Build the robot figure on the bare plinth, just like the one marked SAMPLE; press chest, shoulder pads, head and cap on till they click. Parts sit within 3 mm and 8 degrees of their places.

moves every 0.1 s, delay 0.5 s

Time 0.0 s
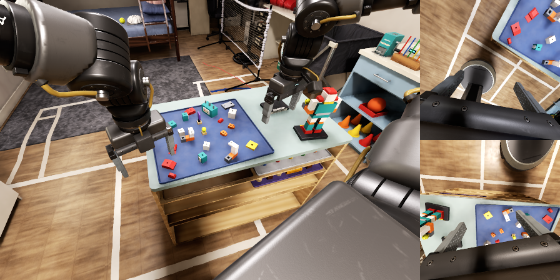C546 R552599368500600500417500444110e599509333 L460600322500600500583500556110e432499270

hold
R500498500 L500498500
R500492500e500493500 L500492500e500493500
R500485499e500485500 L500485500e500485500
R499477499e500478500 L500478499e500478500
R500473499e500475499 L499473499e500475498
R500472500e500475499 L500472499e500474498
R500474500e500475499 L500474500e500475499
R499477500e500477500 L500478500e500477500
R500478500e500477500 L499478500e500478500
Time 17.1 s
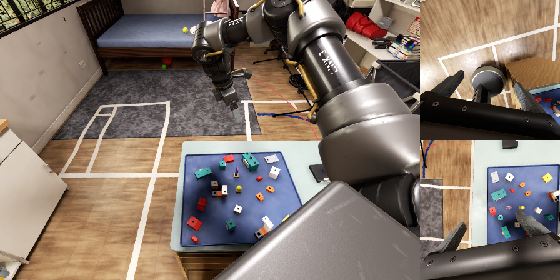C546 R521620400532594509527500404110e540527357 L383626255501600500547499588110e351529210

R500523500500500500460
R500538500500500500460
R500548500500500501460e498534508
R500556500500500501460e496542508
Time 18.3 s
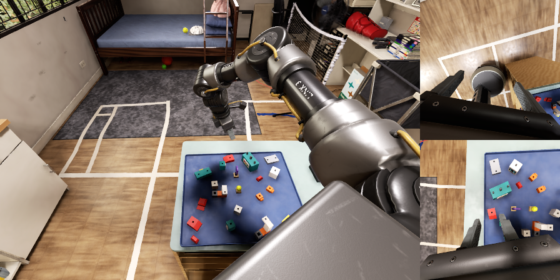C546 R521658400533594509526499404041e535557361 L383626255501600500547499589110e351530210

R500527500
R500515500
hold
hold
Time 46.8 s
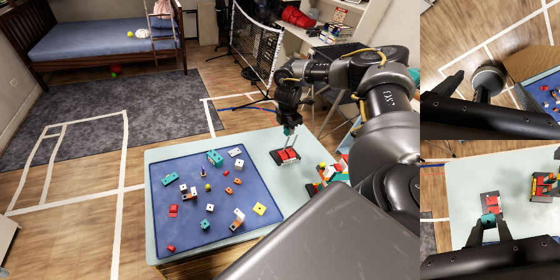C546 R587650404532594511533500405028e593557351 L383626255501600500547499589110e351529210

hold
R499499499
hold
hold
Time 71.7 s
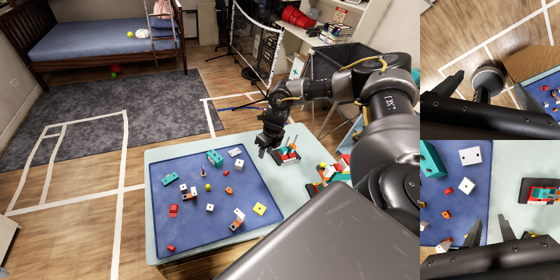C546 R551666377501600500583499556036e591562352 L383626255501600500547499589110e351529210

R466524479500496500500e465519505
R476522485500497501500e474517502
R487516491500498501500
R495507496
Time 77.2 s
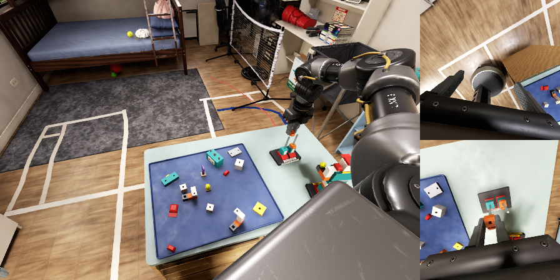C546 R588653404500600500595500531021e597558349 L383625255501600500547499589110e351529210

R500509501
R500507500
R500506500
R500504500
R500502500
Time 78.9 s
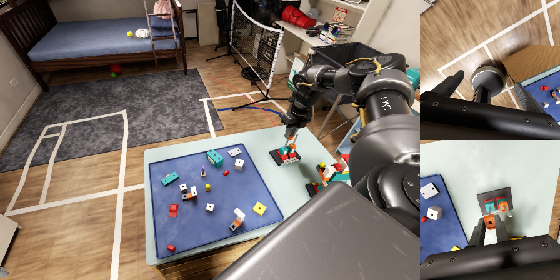C546 R588659404500600500595500531021e595561350 L383625255501600500547499589110e351529210

R500524499
R500515499
R500509500
R500506500
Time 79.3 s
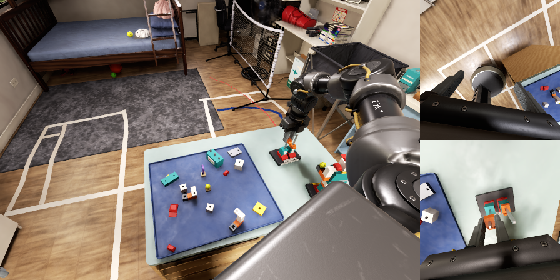C546 R588668404500600499595500531021e591567352 L383625255501600500547499588110e351529210

hold
hold
R500501500500500500510
R500501500500500500507
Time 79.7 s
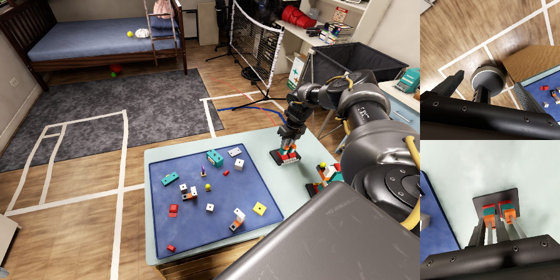C546 R588677404500600500595500531021e588573352 L383625255501600500547499589110e351529209

hold
hold
R500497500
R500487499500499500500
R500474499500497500500
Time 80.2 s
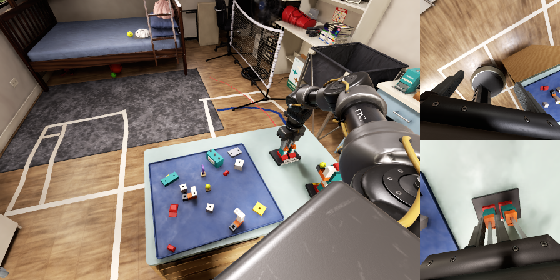C546 R588678405500600500595500531021e588573352 L383625255501600500547499589110e351529210

R500458500500494500500
R500446500500491500500
R498438498500488500500
R494438494500487500500
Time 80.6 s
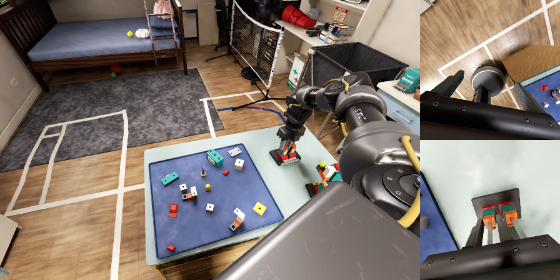C546 R588678404500600500595500531028e589572352 L383625255501600500547499589110e351529209

R479452484499487500500
R464472472499487500512e514482490
R454496465499487500500
R451513462499488500500
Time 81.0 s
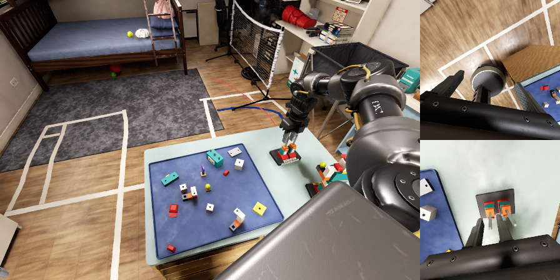C546 R588660404500600500592500540028e596559349 L383625255501600500547499589110e351529210

R450523461499487500500
R450525461499487500500
R450525461500487500500
R451524462500488501500e478506514
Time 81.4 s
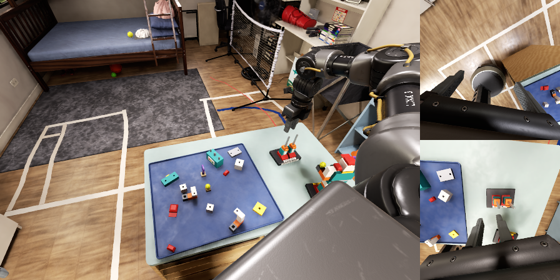C546 R578644397500600501583500556028e603552345 L383626255501600500547499589110e351529210

R450525461499487501500
R450525461499487501500
R451525462500487500500
R451524462500488500500
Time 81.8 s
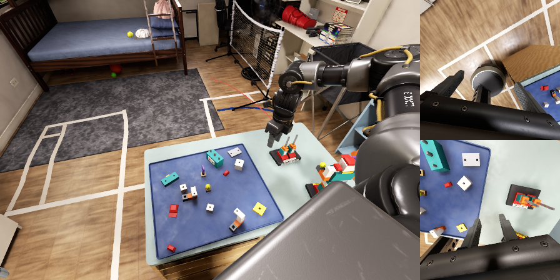C546 R556654380501600500570499572040e599555348 L383626255501600500547499589110e351529210

R451523462500488501500e451516515
R451523462500487501500
R451523462500487500500
R452524462499488500500
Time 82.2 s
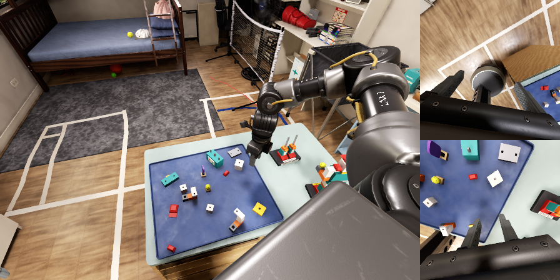C546 R539663366500600500558500582040e585560355 L383626255501600500547499589110e351530210

R456524466499489500500
R461523470500489501500
R472520478500491501500
R481517484500494501500
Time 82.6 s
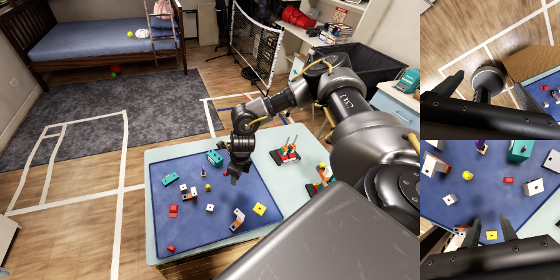C546 R519672351500600500542500591040e563567360 L383626255500600500547499589110e351529210

R491511493500497500500
hold
R500500500
hold
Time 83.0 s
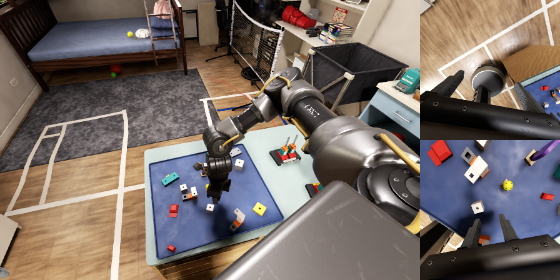C546 R502682338500600500528500596040e545577360 L383626255501600500547499589110e351529210

hold
R500507500e497503499
R500514500500501500500e497507498
R500517500
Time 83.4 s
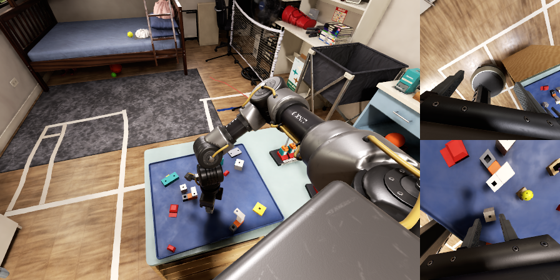C546 R498686335500600500524500597040e541580359 L383626255501600500547499588110e351530210

R500515500
R500512500
R500508500500500501460
hold
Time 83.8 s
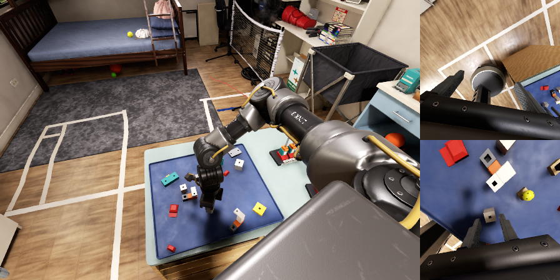C546 R498688335500600500524500597040e540581358 L383626255501600500547499589110e351529210

R500501500
hold
R501498500
R501488501500501500500
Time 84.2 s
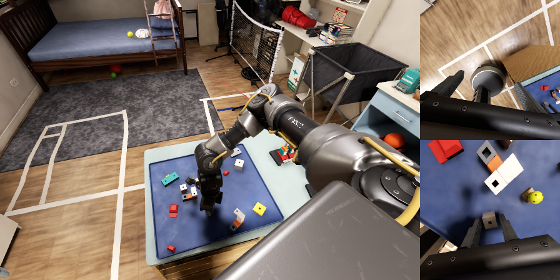C546 R498693335500600500525500597039e540584357 L383626255501600500547499589110e351530210

R504477503500504500500
R518472513500515500500
R534472524500526499500
R546475532500533499500
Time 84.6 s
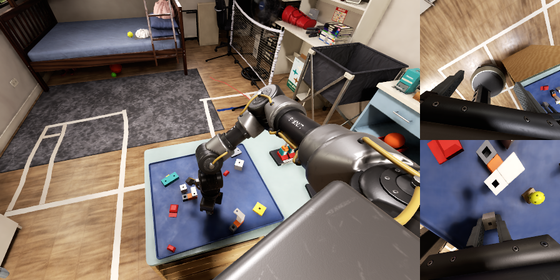C546 R498693335500600500525500597025e541585357 L383626255501600500547499589110e351529210

R549477536500535500500e558475500
R551479537500536500500
R550479536500536500500
R550479536500536499500
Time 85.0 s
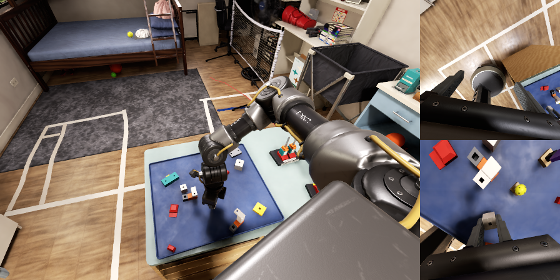C546 R505683340500600500543500590025e551577360 L383626255501600500547499588110e352530210

R550479536500535499500
R550480536500535500500
R550479536500536500500
R550479536500536500500
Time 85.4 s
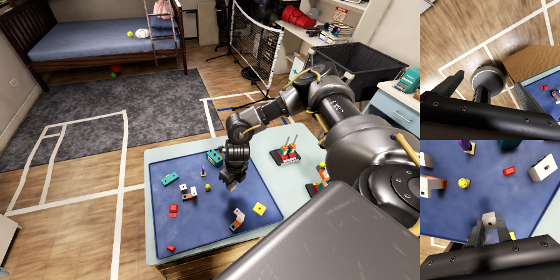C546 R527673356500600500585500553025e574568358 L383626255501600500547499589110e351529210

R550479537500535499500e527488485
R550480536500535499500e521490488
R549479536501535499500e517491490
R550480536501535499500
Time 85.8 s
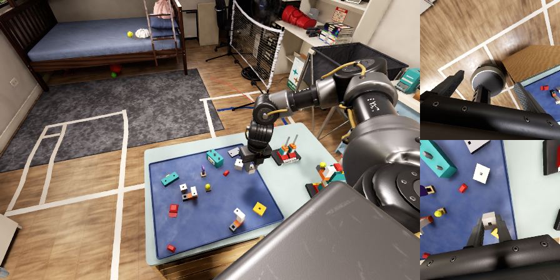C546 R545666369499600500599501513025e593563351 L383626255501600500547499589110e351529210

R550479537500535499500
R550480536500536499500
R549480536500535499500
R546487534500533499500
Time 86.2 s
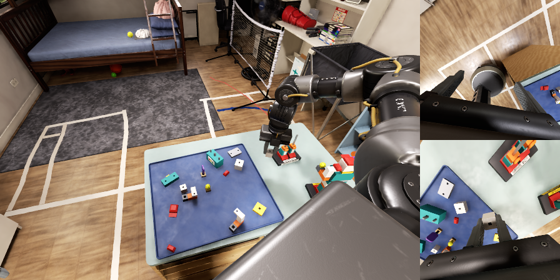C546 R565657383500600500593500463025e603559345 L383626255501600500547499589110e351529210

R541495531501529499500
R529508522501523499500
R517516513501517499500
R506514505500509499500
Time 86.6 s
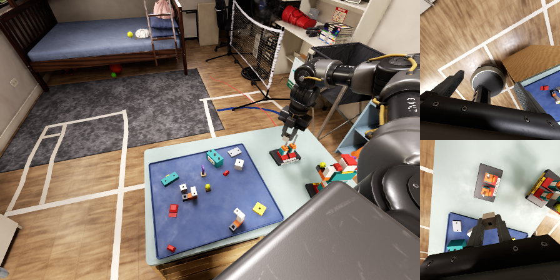C546 R586649398500600500564500423025e604557345 L383626255501600500547499588110e351529210

hold
R500500500
hold
hold
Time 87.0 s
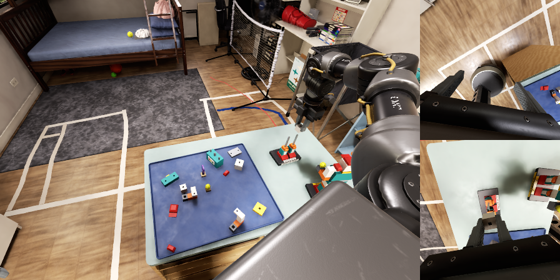C546 R599652407500600500532500405025e596561349 L383626255501600500547499588110e351529209

R499505500
R499509500
R499510500
R500508500
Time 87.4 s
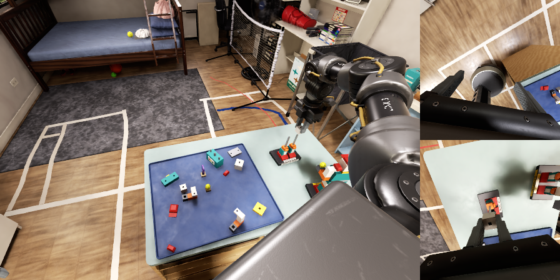C546 R599652408500600500531500405025e595562350 L383626255501600500547499589110e351529210

R500508500
R500507500
hold
R500502500
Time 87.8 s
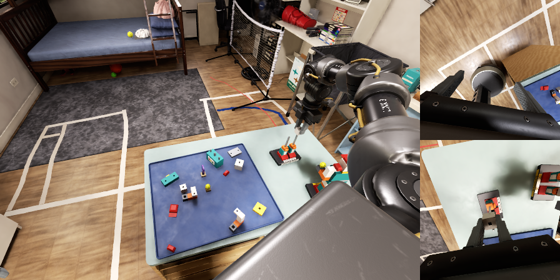C546 R599655408500600500532500405025e594563351 L383626255501600500547499589110e351529210

hold
hold
hold
R500506500
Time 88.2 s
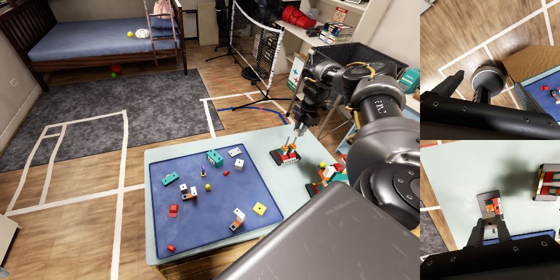C546 R599657408500600500532500405025e593565351 L383626255501600500547499588110e351529210

R500513500
R500522500
R500526500
R500526500
R500523500
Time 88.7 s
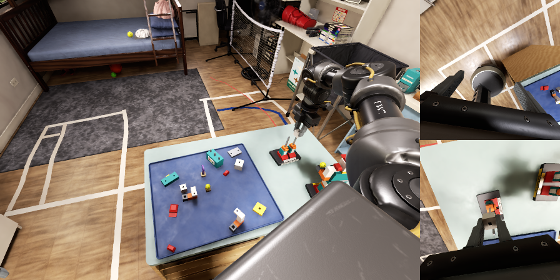C546 R599658408500600500532500405025e593566351 L383626255501600500547499589110e351529210

R500517500
R500510500501500500500
R500505500
R500503500
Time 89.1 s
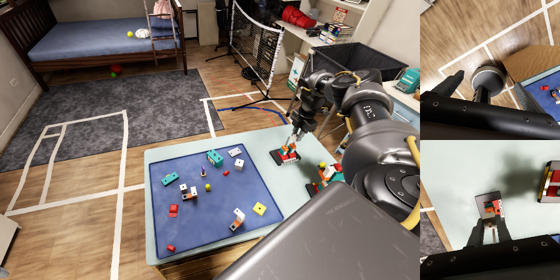C546 R599668408500600499532499405025e588572352 L383626255501600500547499588110e351529210

hold
hold
hold
hold
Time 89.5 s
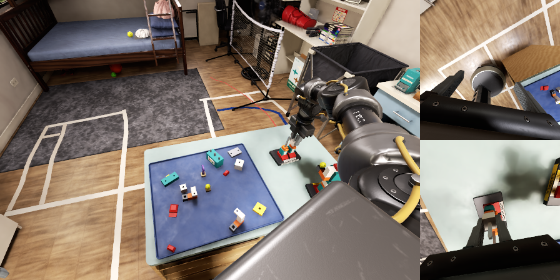C546 R599673408500600500531500405025e587576352 L383626255501600500547499588110e351529210

R500501500500500500510
R500501500500500500507
hold
hold
R500493500
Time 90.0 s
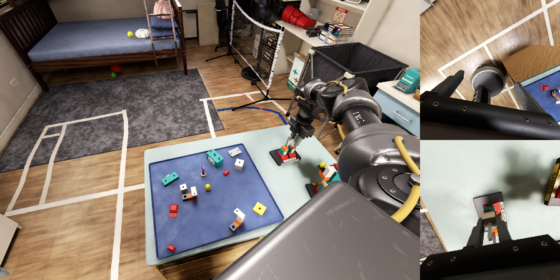C546 R599673408500600500531500405025e586576352 L383626255501600500547499589110e351529210

R500482500500499500500
R500466499500495500500e519470498
R499452499500489500500
R489446495500485500500
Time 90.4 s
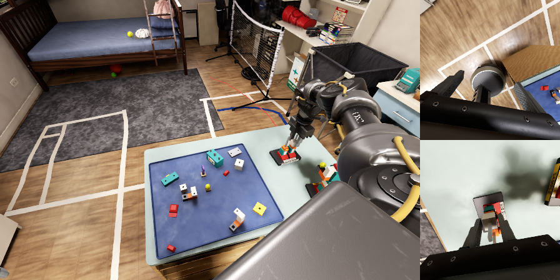C546 R599674408500600500531500405032e586577352 L383626255501600500547499589110e351529210

R473452489499482500500
R458469483499481500508
R447491479499481500500
R442509478499481500500
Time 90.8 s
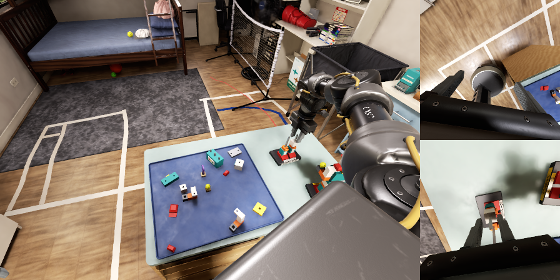C546 R598659408500600501541501409032e592566351 L383626255501600500547499588110e351529210

R439516477499481500500
R440518477500481501500e486503509
R440518477500481501500e480503511
R440517476500481501500e475505514
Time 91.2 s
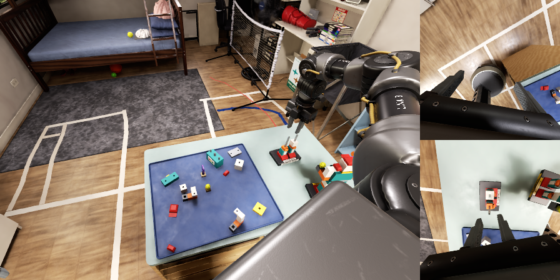C546 R584649402500600501560500420040e600557348 L383626255501600500547499589110e351529210

R440517476499481501500
R441518477499482500500
R441518478500482500500
R440518477500481501500
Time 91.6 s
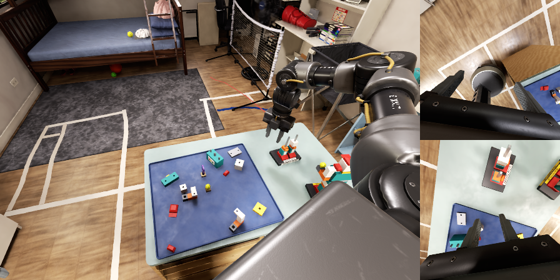C546 R560655393500600501579500439040e594559351 L383626255501600500547499589110e351529210

R441517477500481501500
R442517477500481500500e451510510
R441517477500481500500e449510507
R441517477500482500500e447513504
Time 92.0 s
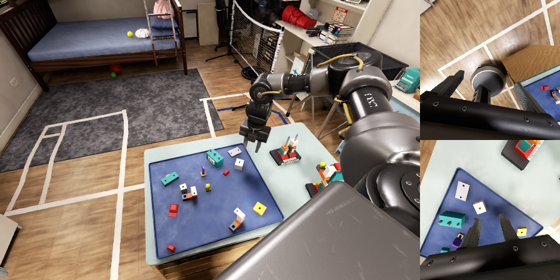C546 R536662384501600500592499461040e580562357 L383625255501600500547499589110e351529209

R441517477500482501500e446514501
R441518477500481500500e444513497
R442517477500481500500e441512494
R444517478500482500500
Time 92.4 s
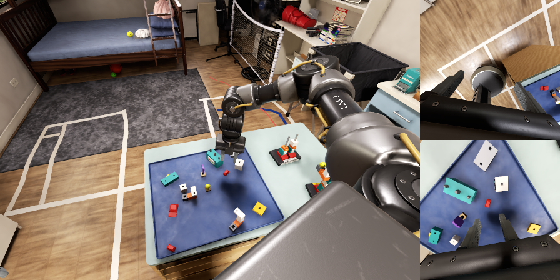C546 R512670374500600500599500487040e561567361 L383626255500600500547499589110e351529210

R450517480500484501500
R458517484500486501500
R470517488500489500500
R483512494500494500500
